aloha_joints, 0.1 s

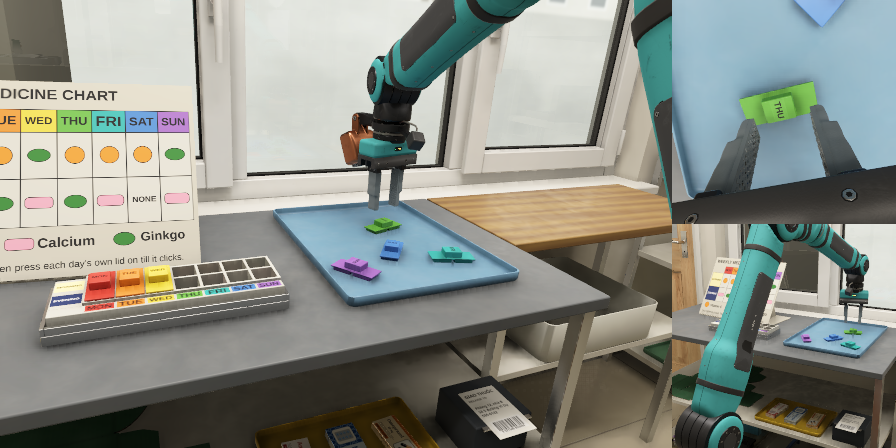R joints 15 23 90 0 66 -24, 836 -206 63, 0 1 -100, -16 99 1, 44. Camera 109 324 331, 81 -48 -34, -49 -87 5
[0.261, 0.408, 1.572, 0.005, 1.160, -0.427, 0.40]

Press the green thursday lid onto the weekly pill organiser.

[0.266, 0.418, 1.577, -0.002, 1.140, -0.451, 0.40]
